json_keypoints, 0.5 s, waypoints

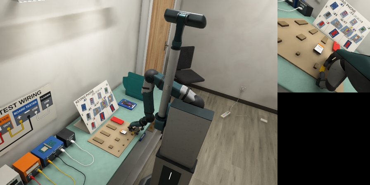R 23 402 0, -10 1 -99, 10 99 -1, 11, tips 17 28 105, 18 65 106, 6 44 71. Base. Camera -1012 -59 1150, 77 34 -55, 45 -89 9
{"arm": {"points": [36.1, 401.9, 119.3, 21.9, 387.0, 0.1, 25.0, 417.9, -0.1], "thumb": [17.3, 28.4, 104.9], "index": [17.7, 65.2, 106.2], "middle": [6.4, 43.7, 71.3]}, "base": [0.0, 0.0, 0.000]}

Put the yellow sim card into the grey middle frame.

{"arm": {"points": [36.7, 401.4, 127.9, 22.8, 387.7, 8.6, 25.7, 416.1, 8.4], "thumb": [17.3, 30.1, 105.1], "index": [17.6, 63.0, 106.5], "middle": [6.4, 43.7, 67.0]}}
